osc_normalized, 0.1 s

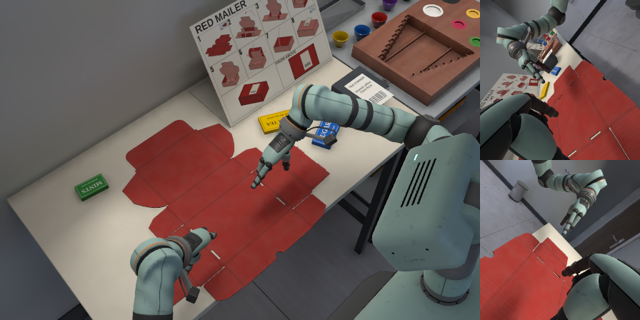R 492 -91 125, 2 14 -99, 12 98 14, 61, tips 13 -11 103, 13 89 104, 5 36 63. L 461 153 120, 16 -11 -98, -18 97 -13, 60, tips 13 11 103, 13 -88 104, 5 -37 63. Base. Camera 34 432 1116, 44 -41 -80, -69 -72 -1

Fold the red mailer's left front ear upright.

[0.000, 0.000, 0.000, 0.000, 0.000, 0.000, -0.51, 0.000, 0.000, 0.000, 0.000, 0.000, 0.000, 0.000, 0.000, 0.000, -0.038, 0.015, -0.026, -0.019, 0.034, -0.025, -0.50, 0.000, 0.000, 0.000, 0.000, 0.000, 0.000, 0.000, 0.000, 0.000, 0.000, 0.000, 0.000]
